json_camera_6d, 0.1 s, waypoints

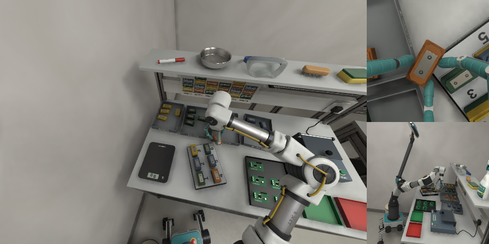R 191 101 718, 15 61 78, -83 51 -23, 37, tips 0 -28 199, 19 13 198, -20 13 198. Base. Camera 737, 0 -57 -82
{"arm": {"position": [0.191, 0.101, 0.718], "rotation": [0.537, 0.607, -0.586, -0.829, 0.507, -0.235], "gripper": 0.037, "thumb": [0.000, -0.028, 0.199], "index": [0.019, 0.013, 0.198], "middle": [-0.020, 0.013, 0.198]}, "base": [0.000, 0.000, 0.000]}

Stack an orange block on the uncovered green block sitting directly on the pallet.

{"arm": {"position": [0.136, 0.130, 0.698], "rotation": [0.199, 0.717, -0.668, -0.974, 0.221, -0.052], "gripper": 0.022, "thumb": [0.000, -0.022, 0.198], "index": [0.017, 0.008, 0.198], "middle": [-0.016, 0.008, 0.197]}, "base": [0.000, 0.000, 0.000]}
